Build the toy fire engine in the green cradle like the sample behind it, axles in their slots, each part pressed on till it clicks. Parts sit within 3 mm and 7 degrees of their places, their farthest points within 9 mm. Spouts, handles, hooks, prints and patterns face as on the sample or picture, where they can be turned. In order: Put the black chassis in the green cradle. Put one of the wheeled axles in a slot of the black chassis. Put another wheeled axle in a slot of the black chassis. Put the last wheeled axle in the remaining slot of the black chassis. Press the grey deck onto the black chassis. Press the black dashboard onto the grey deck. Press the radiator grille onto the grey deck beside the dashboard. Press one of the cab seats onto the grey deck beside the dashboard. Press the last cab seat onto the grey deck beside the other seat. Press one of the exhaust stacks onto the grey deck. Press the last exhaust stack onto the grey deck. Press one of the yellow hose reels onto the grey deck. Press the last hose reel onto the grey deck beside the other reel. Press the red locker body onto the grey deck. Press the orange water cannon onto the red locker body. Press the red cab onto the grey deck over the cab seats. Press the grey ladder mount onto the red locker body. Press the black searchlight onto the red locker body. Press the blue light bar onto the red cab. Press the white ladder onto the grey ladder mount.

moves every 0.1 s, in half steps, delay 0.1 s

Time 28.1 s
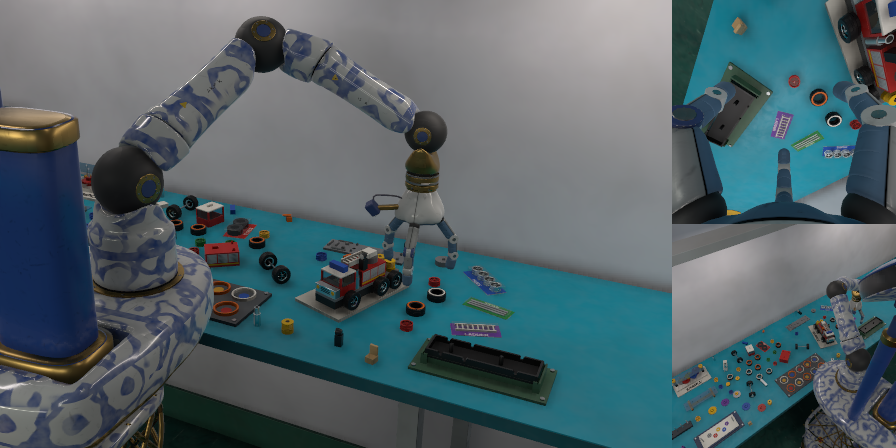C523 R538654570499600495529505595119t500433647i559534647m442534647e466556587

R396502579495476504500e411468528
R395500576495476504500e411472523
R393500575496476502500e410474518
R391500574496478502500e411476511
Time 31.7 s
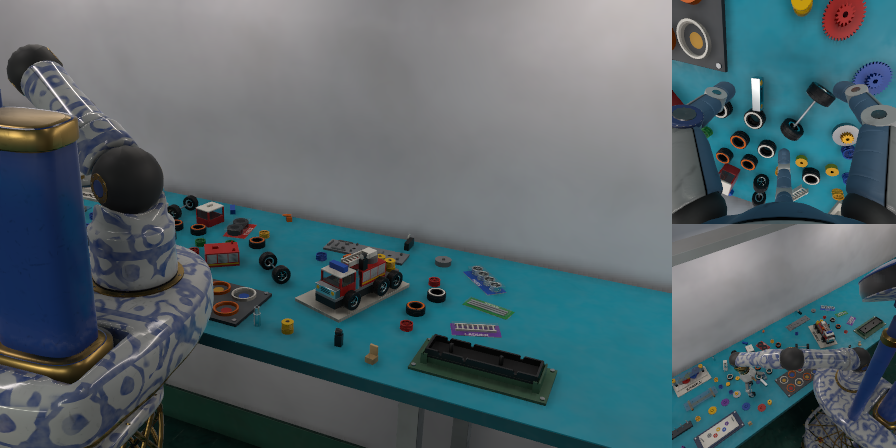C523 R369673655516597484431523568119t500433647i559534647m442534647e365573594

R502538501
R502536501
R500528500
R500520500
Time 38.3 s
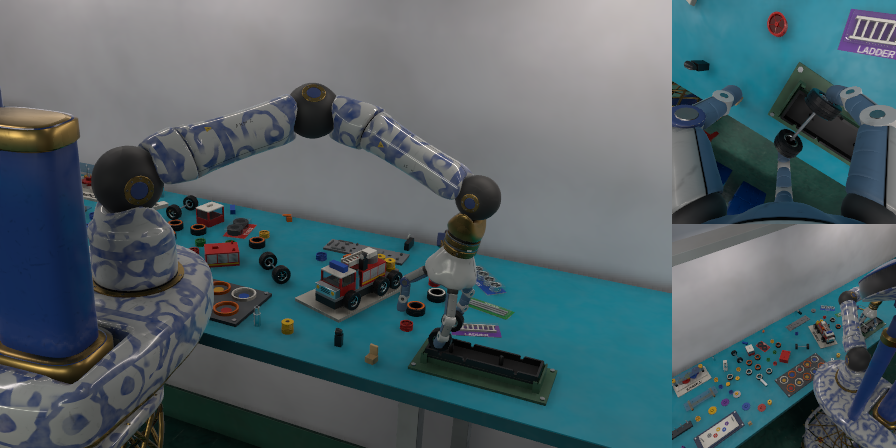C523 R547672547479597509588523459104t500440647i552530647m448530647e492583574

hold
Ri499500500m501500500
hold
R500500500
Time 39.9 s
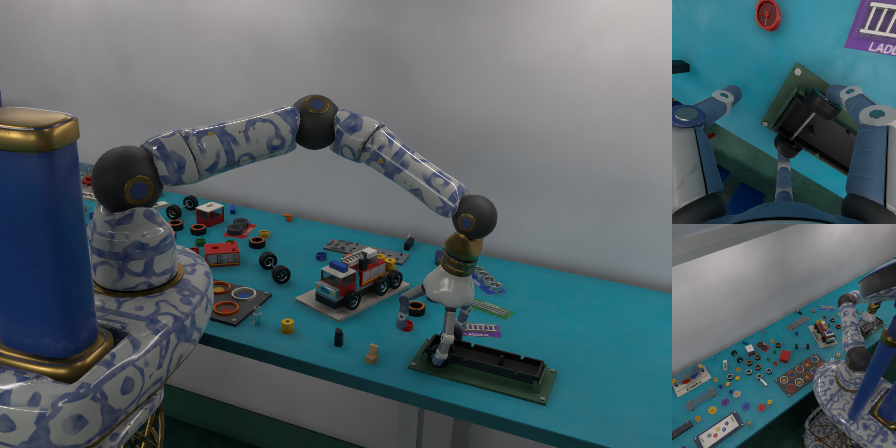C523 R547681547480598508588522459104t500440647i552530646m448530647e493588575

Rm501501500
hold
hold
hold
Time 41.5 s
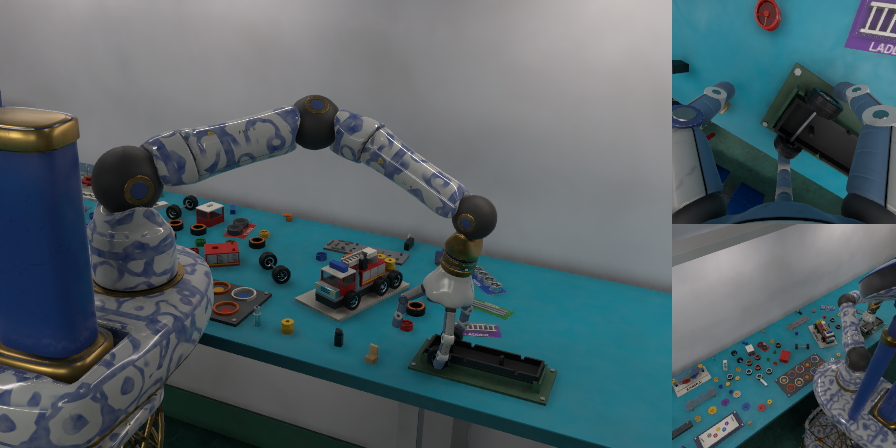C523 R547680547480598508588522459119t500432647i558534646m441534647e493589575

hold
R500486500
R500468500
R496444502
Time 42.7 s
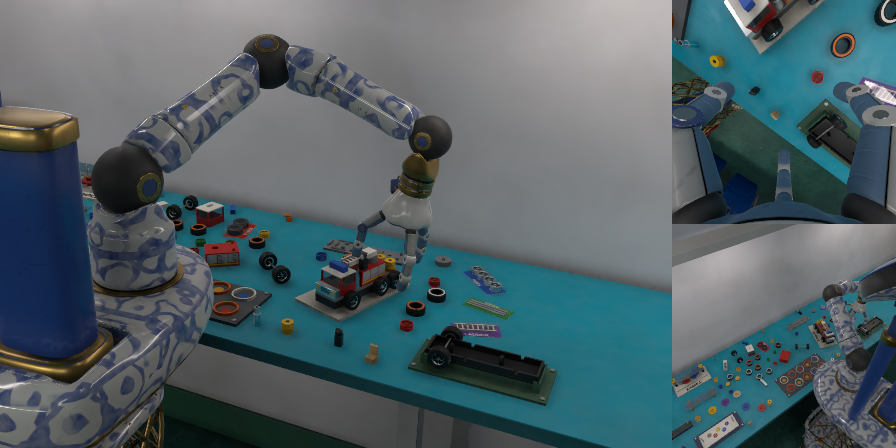C523 R526652566480598505594521472119t500432647i558534646m441534647e471565591

R400500591501464503500e401470545
R400500591501464503500e399474537
R400500591499464502500e398478530
R403500590499466502500e400480522
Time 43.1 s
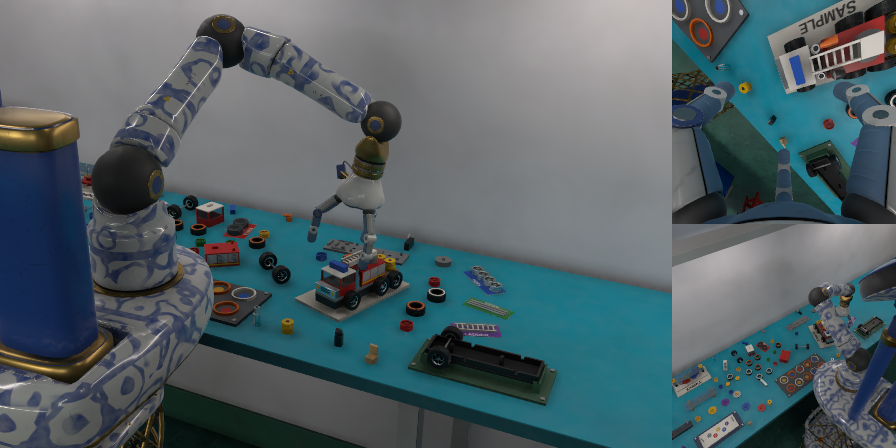C523 R506651585479598499598521497119t500432647i558534646m441534647e449559601

R403502590501466503500e404484515
R403502590501466503500e407486510
R404506588501466503500e412492505
R406520585501466503500e423502507
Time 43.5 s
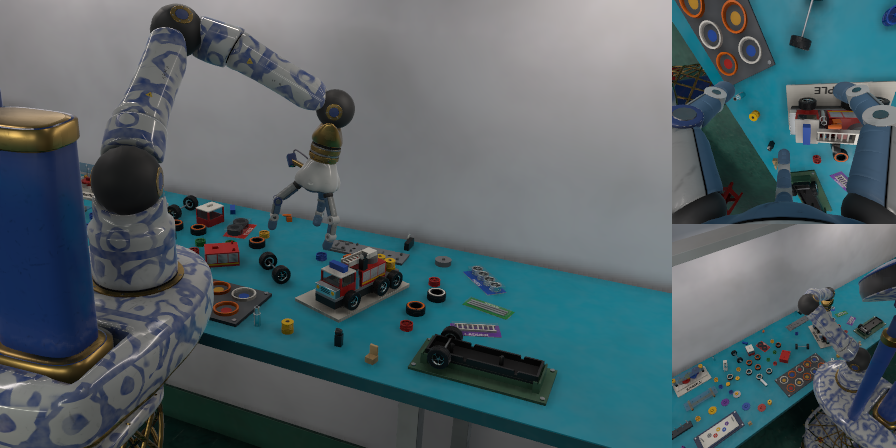C523 R486652603479598494595522521119t500432647i558534646m441534647e428555604

R410538582500468500500e433512508
R423554571500474500500e448524514
R441562556502482501500e467534518
R461564536502490501500
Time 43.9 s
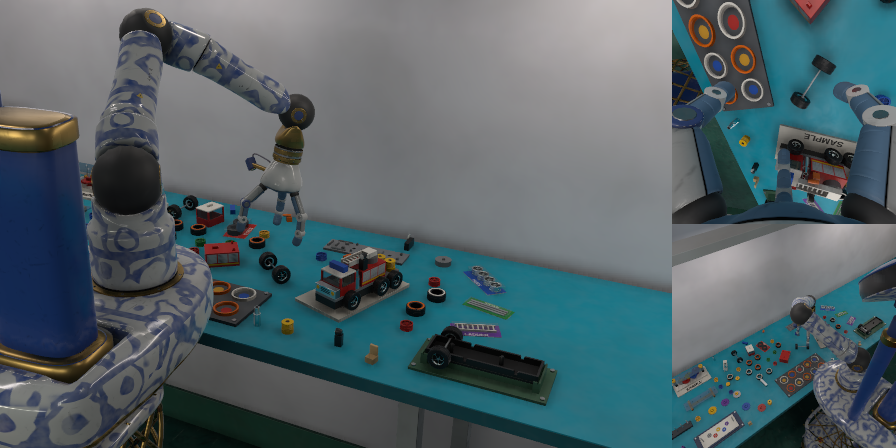C523 R468660619481598489589522541119t500432647i558534646m441534647e413557607

R477560521
R490544510502500501500
R498528503
R500514500
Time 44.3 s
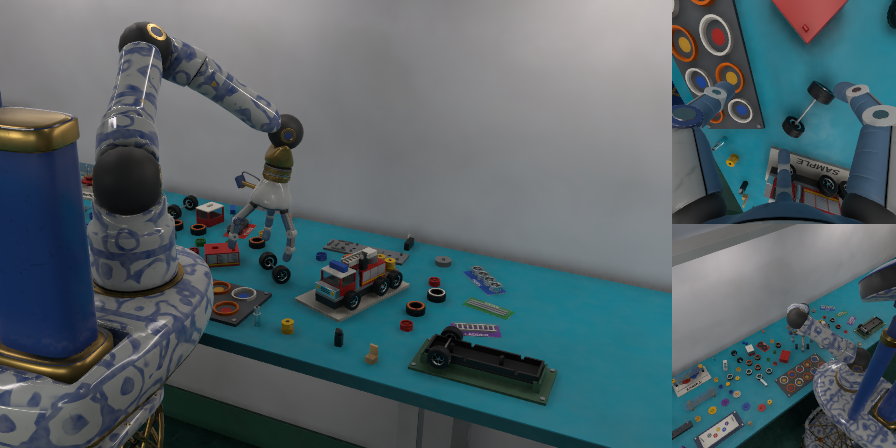C523 R464672623481597489587522543119t500432647i558534646m441534647e412564610

hold
hold
hold
R501510498
R501522498
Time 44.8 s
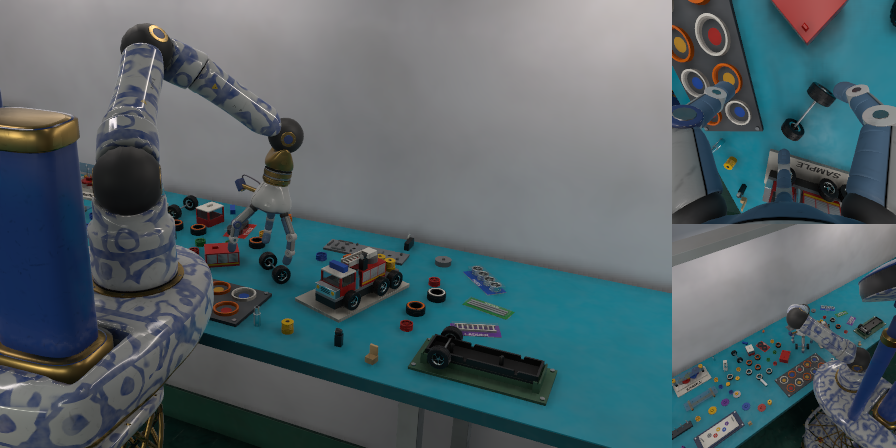C523 R464673623481598489587522543119t500432647i558534646m441534647e412565611

R501528498
R501526498
R501526498e501520510
R500526500
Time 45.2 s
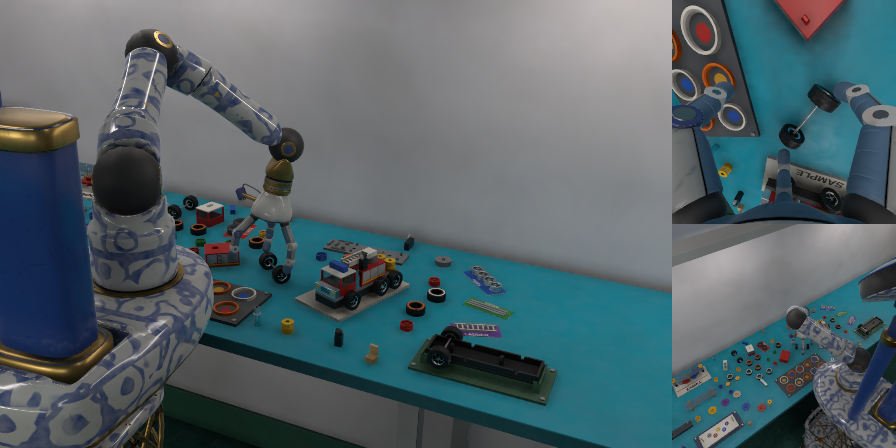C523 R464679623481597489587522543119t500432647i558534646m441534647e414568612

R500520500
R502514501
hold
hold
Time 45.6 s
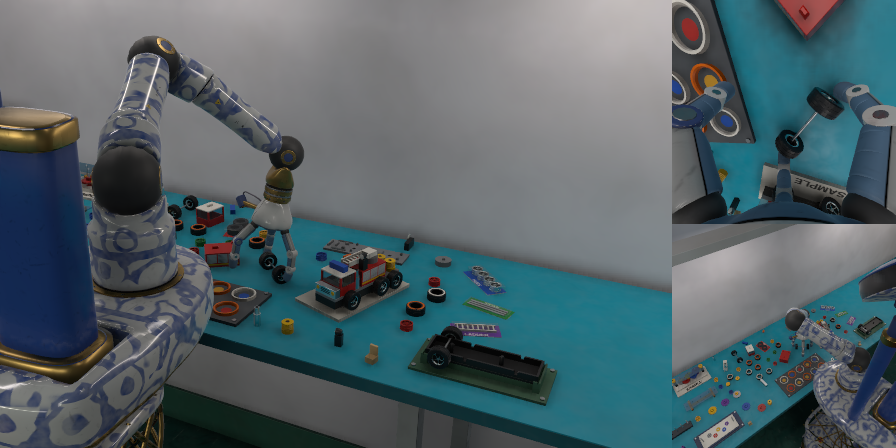C523 R464683623481597489587522543119t500432647i558534646m441534647e414571614

Rt500504500i497498500m502499500
Rt500506500i495497500m504498500
hold
Ri496497500m504497500
Rm504498500
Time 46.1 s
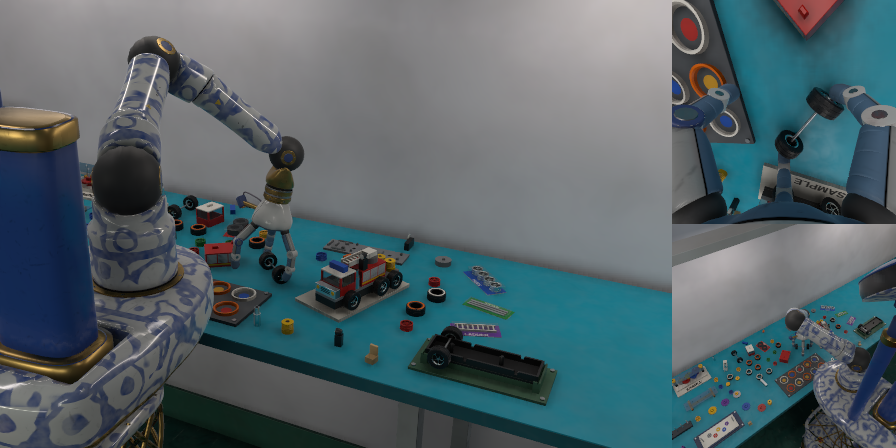C523 R464683623481598489587522543110t500438647i554532646m444532647e414571614

Rt500501500m503498500
Rt500499500m501500500
Rt500501501i493497501m506497501
Rt500507501i487493501m512493501
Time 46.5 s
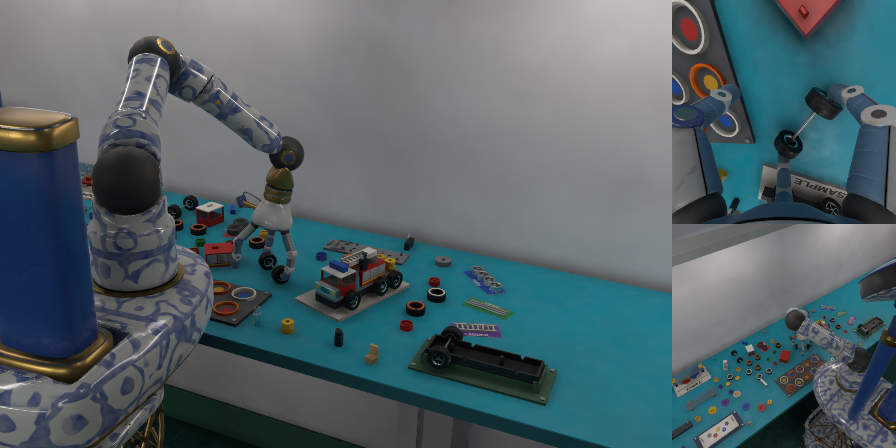C523 R464683623481598489587522543107t500438647i553530646m446531646e414571614

Rt500513501i480489500m519489500
Rt500512500i481490499m519490499
Rt500496499i501504500m500504500
Rt500491499i503507499m498506499
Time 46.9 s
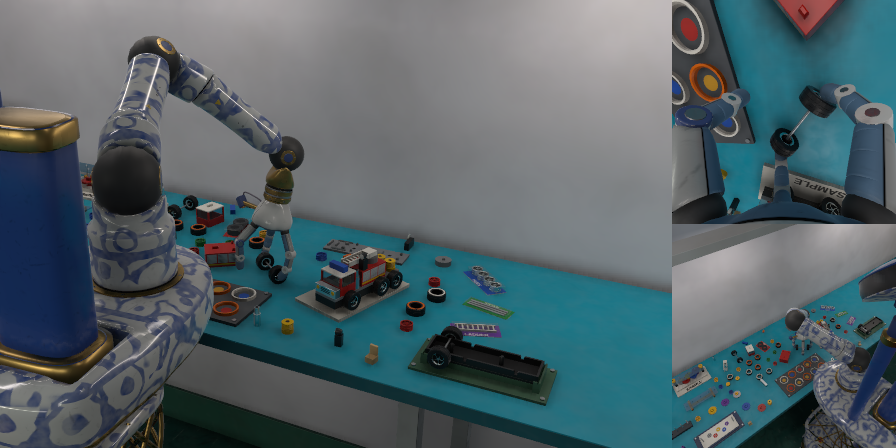C523 R464683623481598489587522543091t500450648i550523647m449524647e414571614

Ri504508499m498507499
Ri502506499m499505499
Ri500502500m500501500
Ri499499500
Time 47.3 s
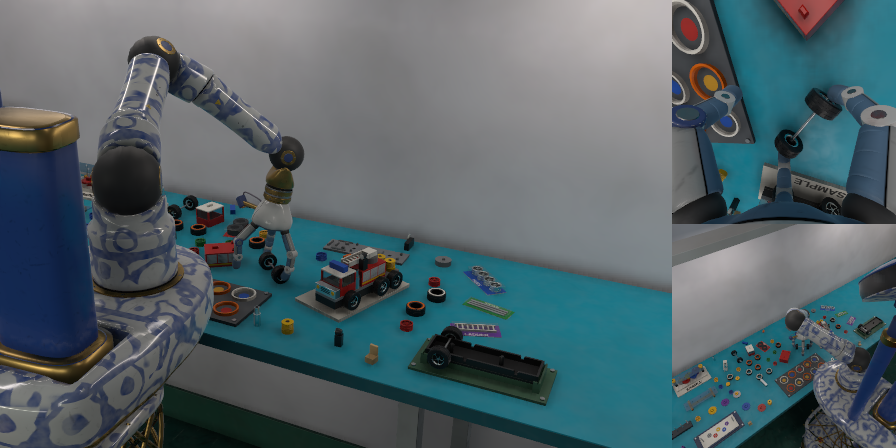C523 R464683623481598489587522543106t500440647i553532646m447531646e414571614

R501494498
R501480498m501499500
R502460497
R508436491
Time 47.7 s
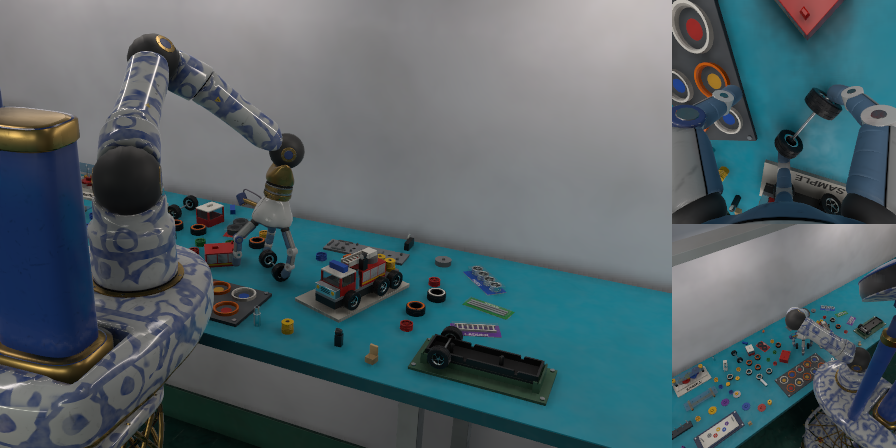C523 R464680623481598489587522543106t500440647i553531646m447531646e414570613

R521418480i498499501m502499501e495454476
R539404467e506452473
R556404454500502500500e523452472
R571412439498508499500i498499500m502499500e538458473
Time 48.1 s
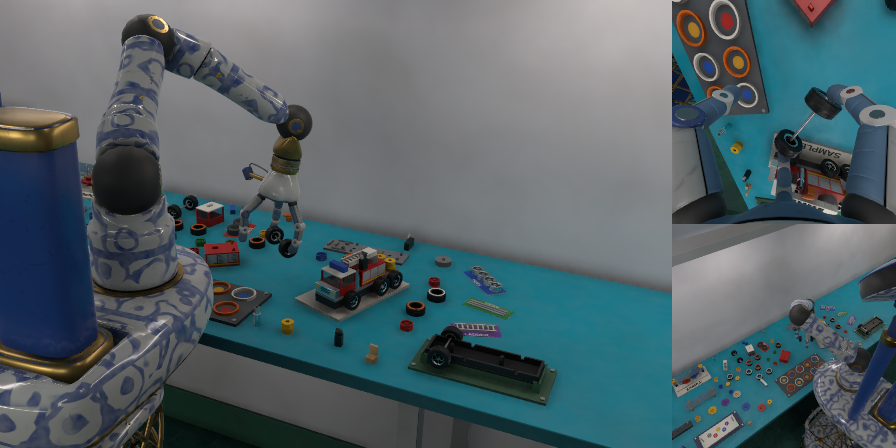C523 R470662618481598490588522543105t500440647i553530647m447530647e414560608

R583426427498518499500e553468479
R590442422499526502500e566482485
R595460418499528502500m502499500e579494490
R598474416498530499500e588504490
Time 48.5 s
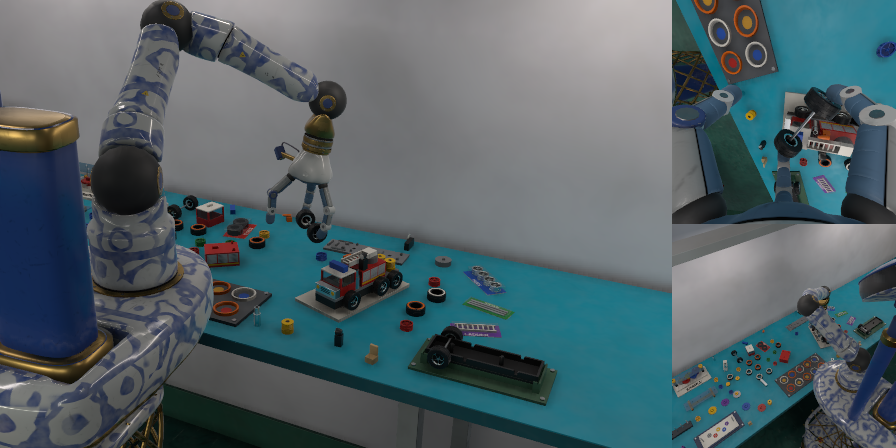C523 R487648603479598493593522530104t500440647i552530647m447530647e424553603

R598486416498532499500i498500500e594512489
R600494412498532499500e601522484
R600498412500530500500m503500500e602526478
R600500412501532498500i498500500e603528469
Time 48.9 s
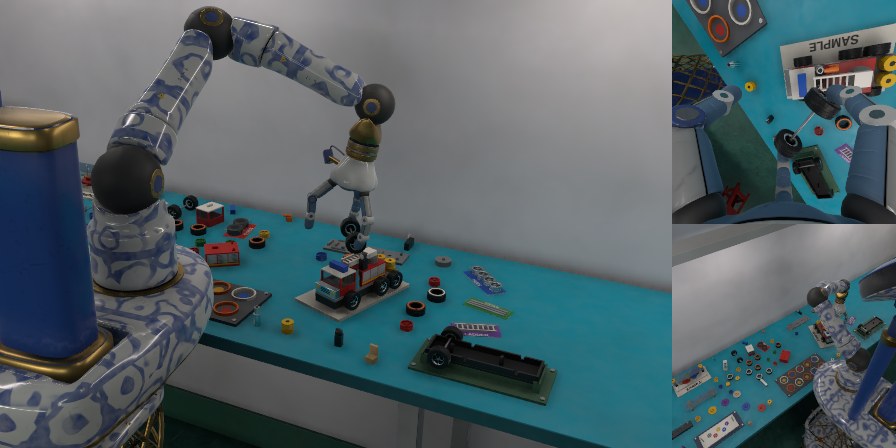C523 R508645585478597497597523509104t500440647i552530647m448530647e444555601

R600500412499532497500e602530461
R600500412498530499500e601534452
R599506414500530500500e599538443
R599516414501532498500e597546435
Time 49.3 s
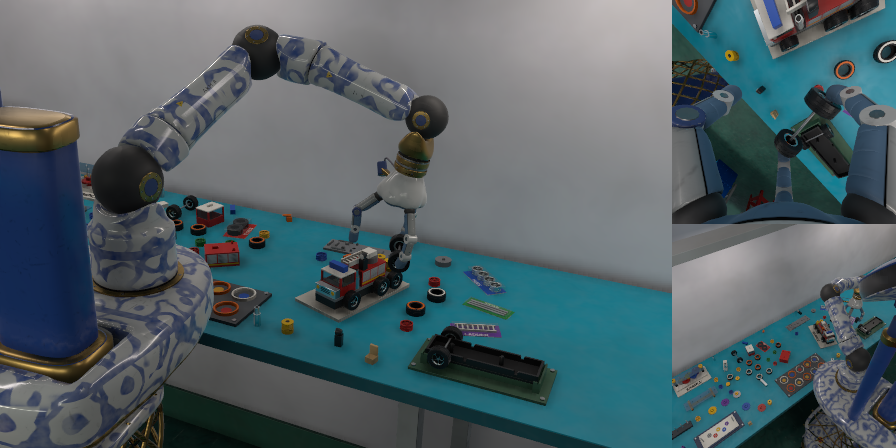C523 R529645567477597502596523486104t500440647i552530647m448530647e466562592

R595530418499532497500e590552431
R590546422499530497500e584562426
R581562431501526498500e572566426
R566574445501518498500e557566436
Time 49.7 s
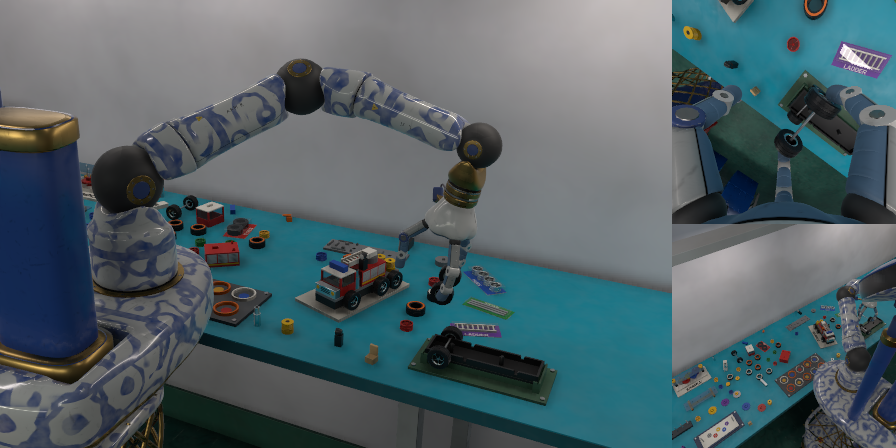C523 R548653549478597507591523465104t500440647i552530647m448530647e486573577

R547578462499512497500m502500500e540560454
R528574479e525550473
R514560492e511534488
R504542500m501500500e506522497
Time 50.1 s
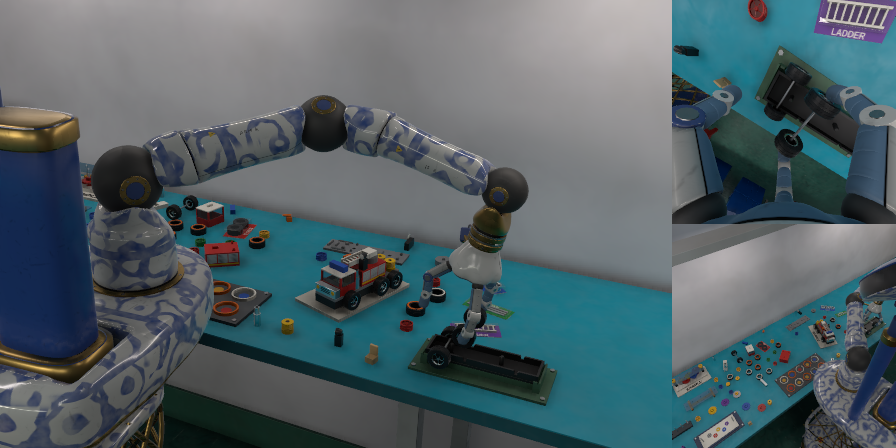C523 R557668542478597508588523458104t500440647i552530647m448530647e496586565

R501522503e503512502
R499508502501500498500i497500500e500504504
hold
hold
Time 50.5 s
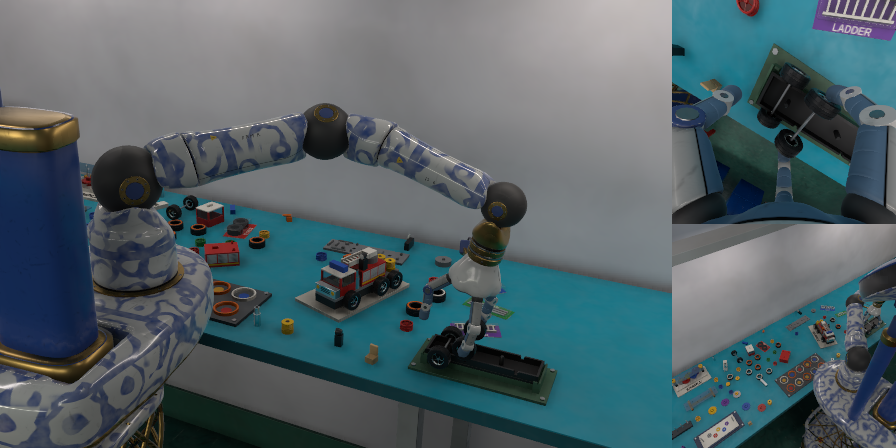C523 R557673542479597509588523459104t500440647i552530647m448530647e497590565

Ri498500500
R502502501
R502504501498502499500
R502506501
R502506501i499500500
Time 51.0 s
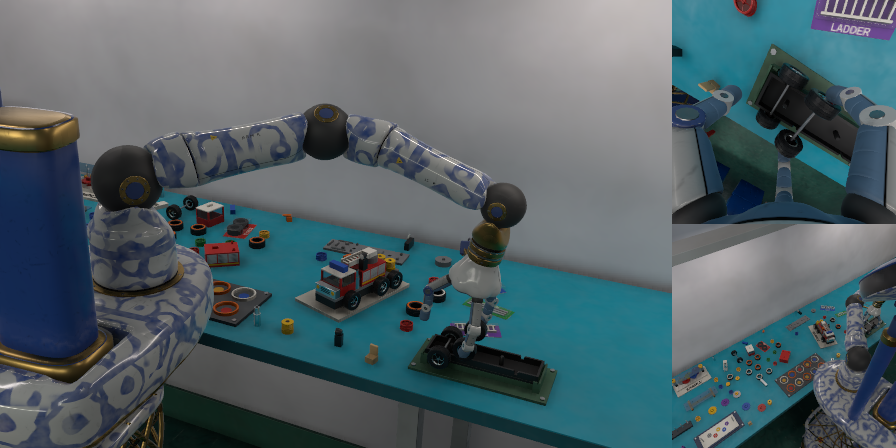C523 R557673542480598508588522458104t500440647i551530647m448530647e497590565

R503510499
R501514498m501499500
R500518500
R499520502
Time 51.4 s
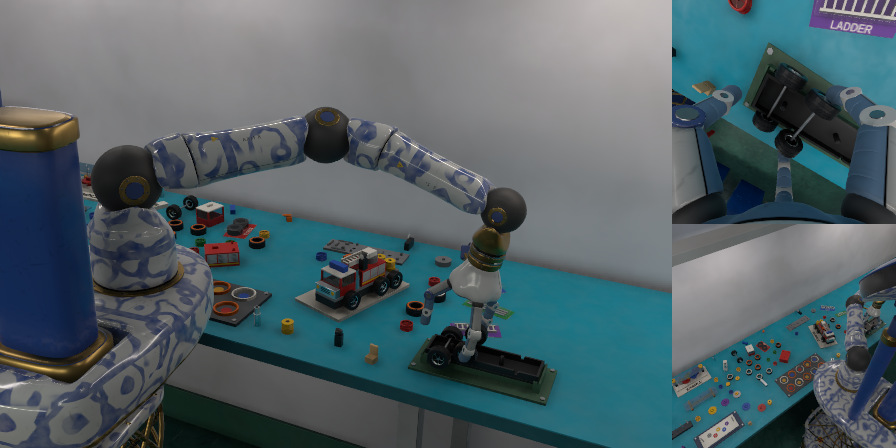C523 R558676542480598508588522458104t500440647i552530647m448530647e498591565

R500518500
R500518500
R500516500i499499500
hold
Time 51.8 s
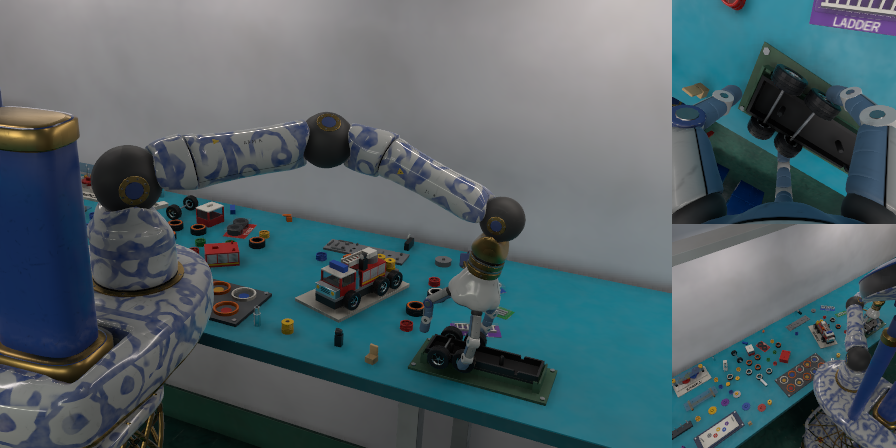C523 R558680542480598508588522458104t500440647i552530647m448530647e498593564

Rm502500500
Ri499500500
hold
hold
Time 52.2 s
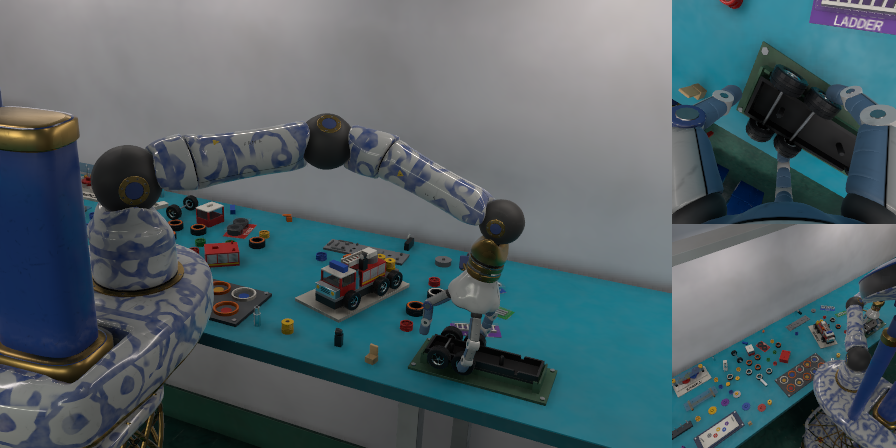C523 R558681542480598508588522458104t500440647i553530646m447530646e498594564

Rt500495500i503503500m498503500
Rt500493500i506505500m495505500
Ri506505500m494506500
Ri504503500m495503500
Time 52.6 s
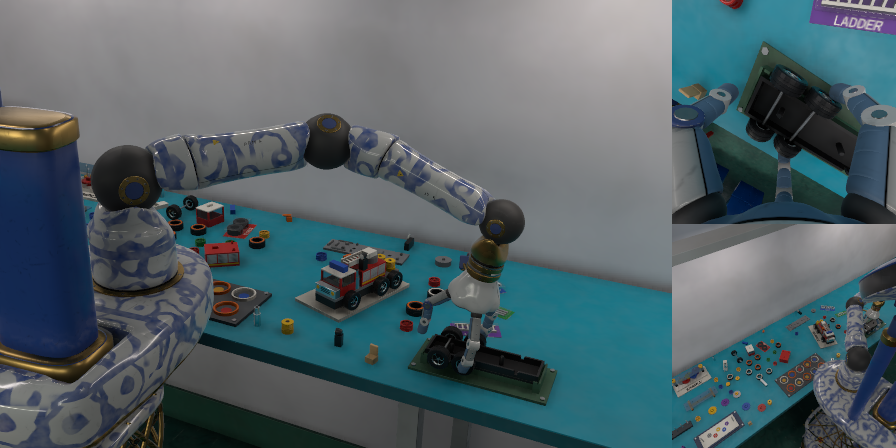C523 R558681542480598508588522458114t500435647i556533647m445533647e498594564

Ri501500500m498500500
Rt500499500
hold
hold
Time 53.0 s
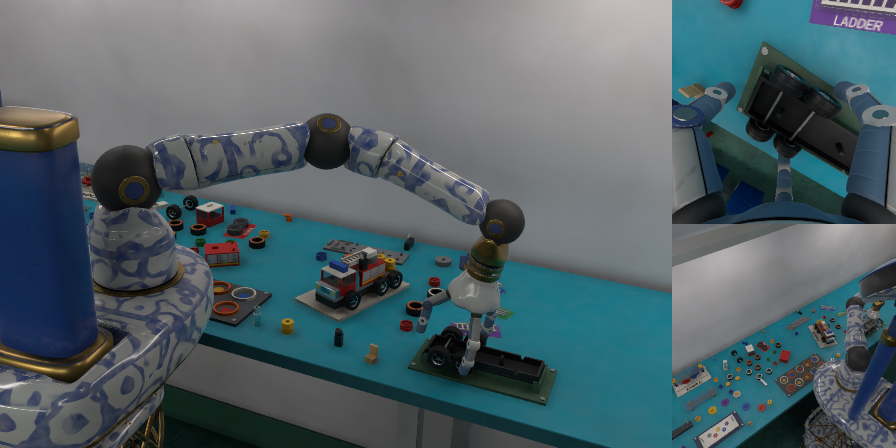C523 R558681542480598508588522458119t500433647i559534647m441534647e498594564

hold
hold
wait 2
R500486500
R500472500
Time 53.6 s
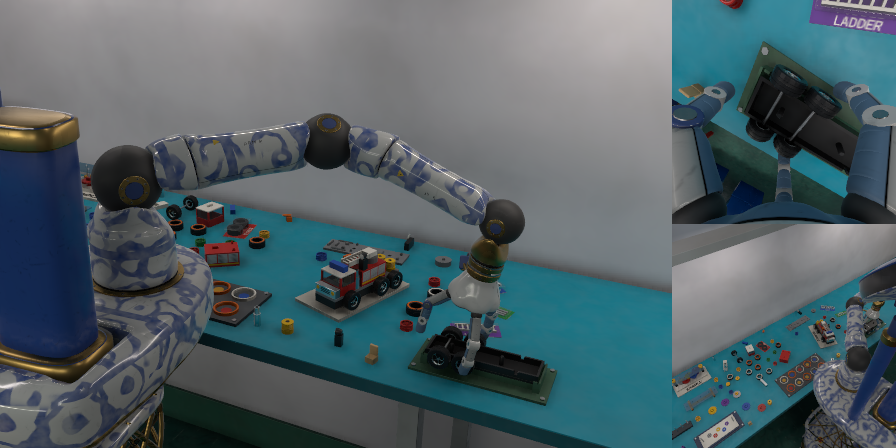C523 R558681542480598508588522458119t500432647i559534647m441534647e498594564

R498456499
R498450499
R500456500
R499472502499500502500
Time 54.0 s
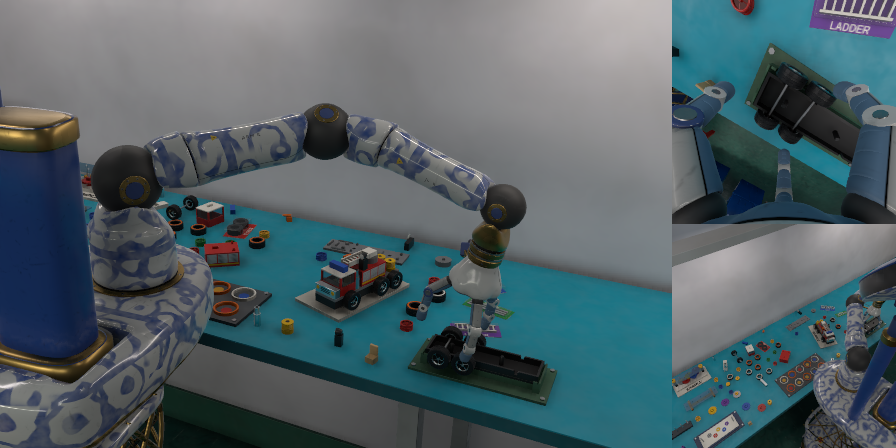C523 R557673542480598508588522458119t500432647i559534647m441534647e497589565

R500486500
hold
hold
hold
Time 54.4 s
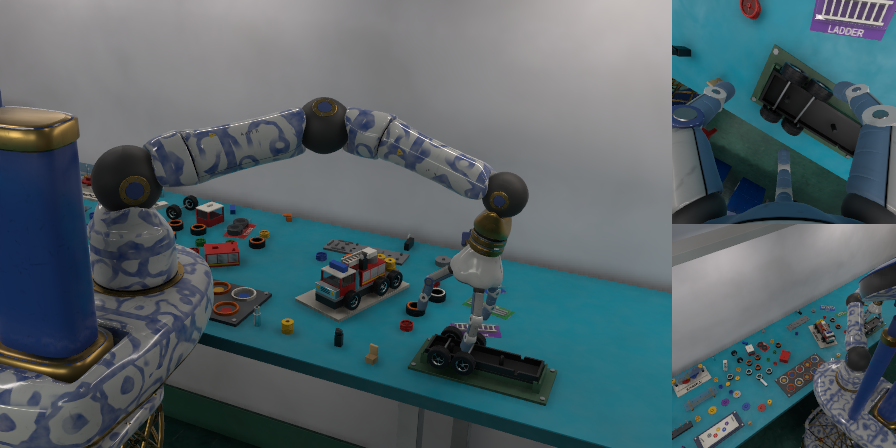C523 R557669542479598508588522458119t500432647i559534647m441534647e497587565

B502499500
B509497500
B519493500
B529490500
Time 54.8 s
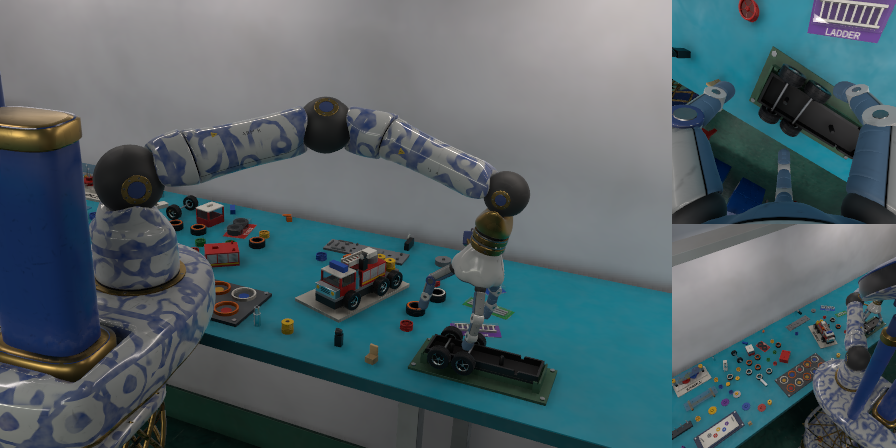C523 R559669544479598508588522458119t500432647i559534647m441534647e498587566

B536487500
B540486500
B539486500
B537487500
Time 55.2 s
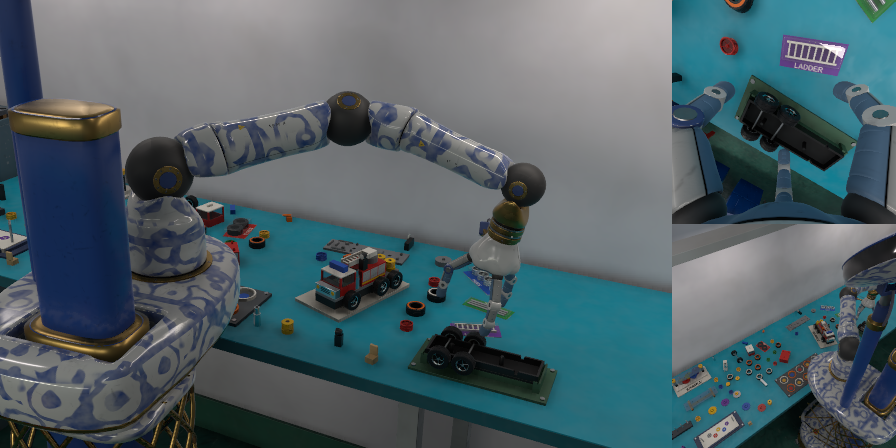C523 R569669557479598508588522458119t500432647i559534647m441534647e507587577

B532489500
B525491500
B515495500
hold
